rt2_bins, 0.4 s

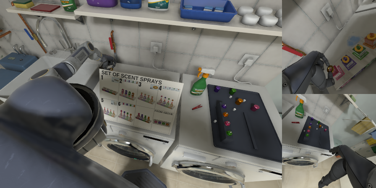R 344 -341 255, 0 0 -100, 100 0 0, 96, tips 15 -12 123, 21 106 124, 4 106 125, -13 107 122, -28 104 102. L 482 640 98, 0 0 -100, -100 -2 0, 12, tips 17 -28 107, 19 -63 109, 7 -45 62, -10 -43 56, -22 -42 51. Base. Head 39 52. Camera 91 49 678, 48 39 -79, 63 -78 0

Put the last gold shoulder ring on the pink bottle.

0 128 128 128 128 128 128 0 128 128 128 128 128 128 128 128 128 128 128 128 128 128 128 127 127 126 128 128 128 255 128 128 128 128 128 128 128 128 128 128 128 128 128 128 128 128 128 128 128 128
